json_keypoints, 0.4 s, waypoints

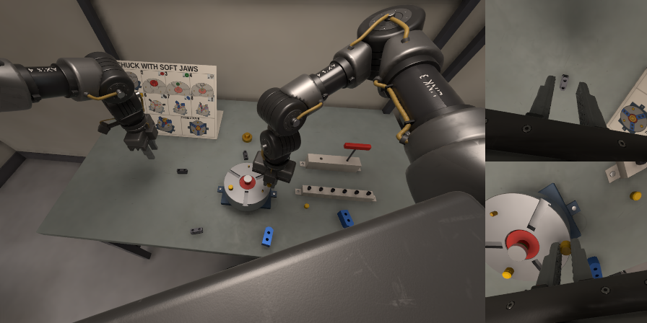R 383 -194 946, 0 0 -100, -62 -78 0, 15. L 602 150 972, 0 0 -100, 96 -29 0, 31. Base. Head -17 56. Camera 119 -21 1510, 54 -17 -82, -30 -95 0
{"right": {"points": [382.2, -194.0, 1065.9, 393.4, -180.6, 945.9, 372.0, -207.7, 945.8]}, "left": {"points": [602.4, 150.1, 1091.7, 626.3, 143.0, 971.6, 578.0, 157.9, 971.8]}, "base": [0.0, 0.0, 0.000], "head": [-0.301, 0.970]}

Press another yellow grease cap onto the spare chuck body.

{"right": {"points": [379.8, -174.7, 1063.1, 386.3, -166.4, 943.2, 373.7, -182.3, 943.1]}, "left": {"points": [602.4, 149.9, 1092.0, 626.3, 142.9, 971.9, 578.0, 157.7, 972.1]}}
